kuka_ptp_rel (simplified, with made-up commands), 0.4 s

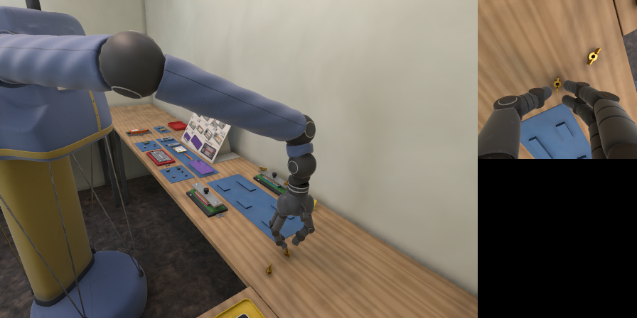R joints 96 18 -122 61 -65 19 -59, 978 -198 861, 0 0 -100, -97 -25 0, 18, tips 0 -21 177, 15 19 178, -15 20 178. Torso joints 738. Base. Camera 906 -871 1422, -14 90 -41, 98 17 5

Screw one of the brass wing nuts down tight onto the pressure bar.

PTP_REL {A1 -1.51, A2 -0.33, A3 -0.19, A4 -1.08, A5 0.98, A6 -0.49, A7 -0.30}
GRIP(18.5)
